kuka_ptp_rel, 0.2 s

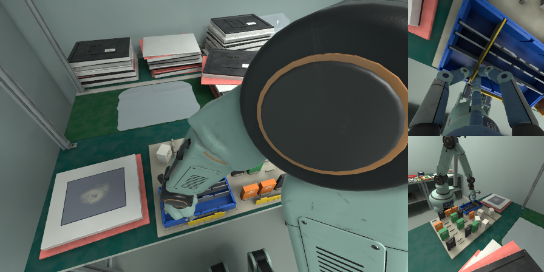R joints -36 14 135 -37 17 160, 283 202 810, 15 3 -99, -1 -100 -3, 8, tips 0 -13 147, 9 6 147, -8 6 146. Torso joints 191. Base. Camera 52 190 1437, 63 -17 -75, -26 -96 0

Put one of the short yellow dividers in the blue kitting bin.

GRIP(14.9)
SET_index({index_x 0.9, index_y 0.2, index_z 0.0})
SET_middle({middle_x -1.7, middle_y 0.4, middle_z -0.1})
